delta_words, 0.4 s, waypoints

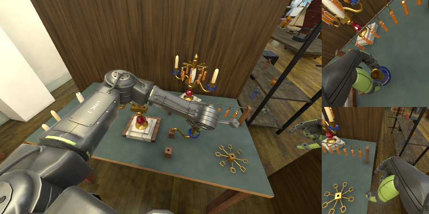R 477 371 248, -46 87 20, 41 0 91, 34, tips 15 13 124, 16 80 126, 6 43 74, -10 40 66, -21 39 59. L 166 484 371, -6 100 1, -15 0 -99, 31, tips 15 -24 124, 24 -70 125, 7 -71 126, -10 -41 62, -22 -39 56. Base. Head 24 42. Camera 572, 0 67 74, 100 0 0

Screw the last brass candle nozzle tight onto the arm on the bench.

R right 0 close 1t500500500i500500500m500500500r500500500l500500500 L right 1 down 1 away 1 tipaway 3 ccw 50 close 1t500500500i500500500r500500504l500500503 B500500500
